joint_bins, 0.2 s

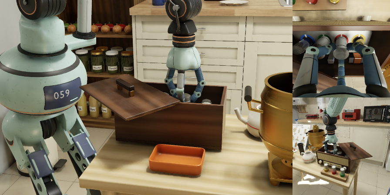R joints -12 33 100 -4 38 14, 475 107 827, 0 0 -100, 100 1 0, 34, tips 0 -25 146, 21 12 147, -23 14 146. Torso joints 233. Base. Camera 1137 -675 1209, -67 65 -35, 70 71 -3

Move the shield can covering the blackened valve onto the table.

128 122 128 128 134 128 35 128 128 128 128 129 128 128 128 128 128 128 128 128
